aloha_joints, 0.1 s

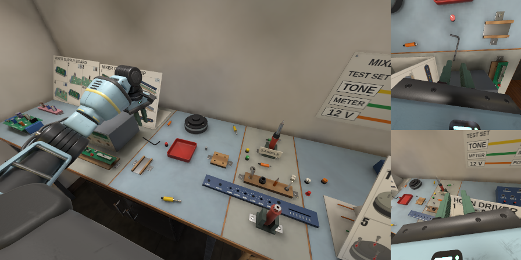R joints 82 91 -45 130 73 -40 -152, 499 -345 334, 84 33 -42, 37 -93 2, 25. L joints 84 42 -35 62 55 -109 79, 588 461 123, 0 -2 -100, -97 26 -1, 20. Torso joints 450. Base. Head 22 40. Camera 167 32 534, 71 29 -64, 37 -93 0
[1.465, 0.729, -0.611, 1.078, 0.957, -1.898, 1.382, 0.19, 1.425, 1.582, -0.793, 2.265, 1.276, -0.705, -2.650, 0.23, 0.450, 0.000, 0.000, 0.000, 0.383, 0.697]

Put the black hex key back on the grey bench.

[1.472, 0.729, -0.610, 1.079, 0.958, -1.908, 1.382, 0.19, 1.425, 1.582, -0.793, 2.265, 1.276, -0.705, -2.651, 0.23, 0.450, 0.000, 0.000, 0.000, 0.381, 0.697]
